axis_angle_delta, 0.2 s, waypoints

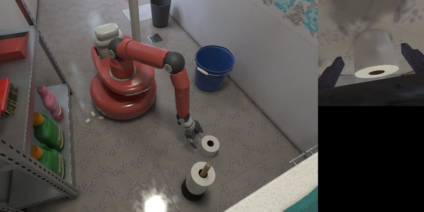R 588 266 90, 45 34 -82, -60 80 0, 110. Camera 956 -221 1245, -50 27 -82, 46 89 1

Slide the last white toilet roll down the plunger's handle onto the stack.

position: 1.0 0.8 0.0; rotation: 0.20 -0.15 0.97 0.8
